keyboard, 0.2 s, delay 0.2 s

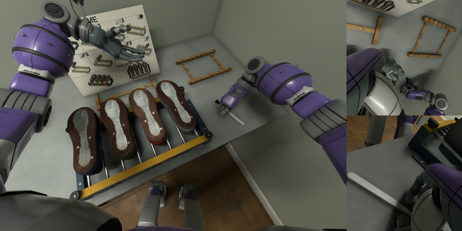R 256 539 300, 0 100 0, -75 0 -66, 12, tips 17 28 106, 18 66 107, 6 43 75, -10 40 66. L -134 276 429, 97 -14 -18, -18 -96 -21, 92, tips 15 7 124, 21 -100 125, 4 -101 125, -13 -101 121. Base. Head 6 63. Camera 535, 0 89 45, 100 0 0

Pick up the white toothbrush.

R> x8 index 1 -3 0 L> x35 thumb -1 -7 0 index 0 7 0 middle 0 7 0 ring 0 6 0
